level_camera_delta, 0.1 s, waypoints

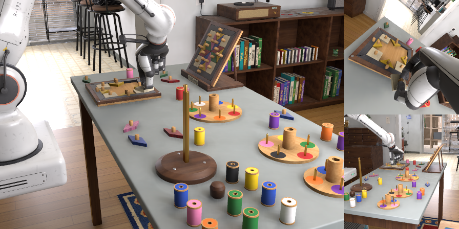R -98 430 1336, -2 100 3, -25 -4 97, 0, tips 24 51 154, 26 79 156, 9 63 89, -14 60 80, -31 59 73. Base. Camera 1246, -1 37 93, 100 1 0

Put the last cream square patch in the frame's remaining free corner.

R482500551501513499500t501504498i501494497m500500500r500500500l501500500 B500501500
